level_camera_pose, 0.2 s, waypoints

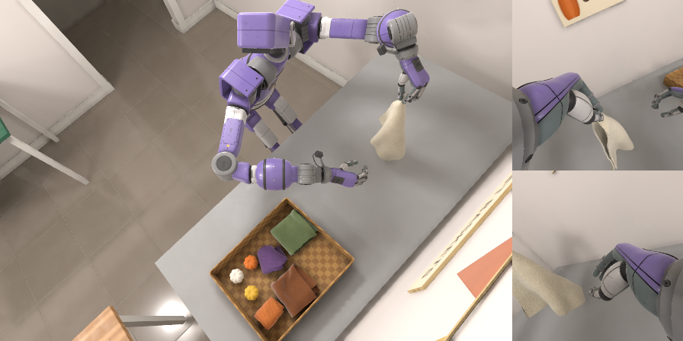R 177 1115 512, 62 47 62, 71 0 -71, 23, tips 15 28 125, 21 66 125, 4 65 125, -13 66 122. L 315 920 652, -19 97 -17, -65 0 76, 0, tips 12 -37 125, 17 -53 126, 3 -51 126, -13 -47 122. Base. Camera 1311, -17 89 42, 98 19 0
R544779378562547562571500429023t500500500i500500500m500500500r500500500 L579730413481597483435500576000t500500500i500500500m500500500r500500500 B500500500

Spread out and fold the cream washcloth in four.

R544779378562548562571499430022i500499499m500499500 L579730413482597484435501576000t505473489i502515494m501508496
